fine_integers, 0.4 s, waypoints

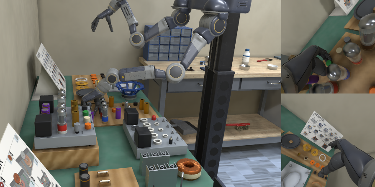R 541 -377 375, 0 0 -100, 100 0 0, 96, tips 15 -12 123, 21 106 124, 4 106 125, -13 107 122, -28 104 102. L 662 127 16, 0 0 -100, -94 34 0, 17, tips 15 -28 124, 24 -60 126, 6 -60 125, -10 -40 65, -22 -39 58. Base. Camera 774 1481 595, -25 -91 -33, -97 25 6
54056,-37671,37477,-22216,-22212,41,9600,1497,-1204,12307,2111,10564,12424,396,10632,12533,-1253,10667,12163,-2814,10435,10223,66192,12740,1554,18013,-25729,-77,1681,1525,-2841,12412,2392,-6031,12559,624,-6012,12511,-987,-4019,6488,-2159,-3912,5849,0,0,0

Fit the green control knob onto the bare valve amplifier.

54066,-37670,37474,-22213,-22210,34,9600,1492,-1200,12307,2112,10562,12425,393,10631,12533,-1256,10666,12164,-2816,10434,10224,65827,13072,7190,18015,-25730,-74,106,1702,-4488,11959,2188,-5176,12262,576,-5260,12219,-984,-4014,6073,-2046,-3986,5441,-11,11,-2
